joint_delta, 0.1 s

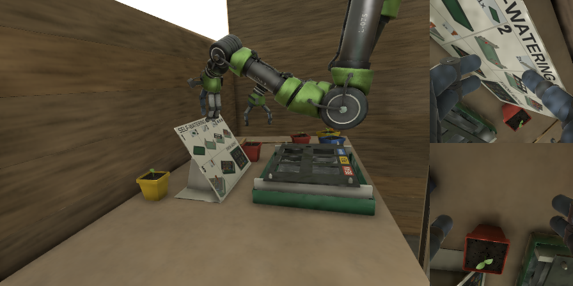R joints 1 14 98 16 -76 148, 607 -214 169, 2 -9 -100, -86 -51 3, 99, tips 0 -59 146, 12 57 147, -12 57 147. L joints 12 2 124 30 -74 148, 560 244 273, 33 -9 -94, 85 -41 34, 41, tips 0 29 145, 12 -28 147, -12 -28 147. Torso joints 736. Base. Camera 18 884 356, 61 -76 -22, -79 -61 -9

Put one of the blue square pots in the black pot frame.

R500503495500501500501t500500500i500500500m500500500 L500500499500500500501t500500500i500500500m500500500 B500500500
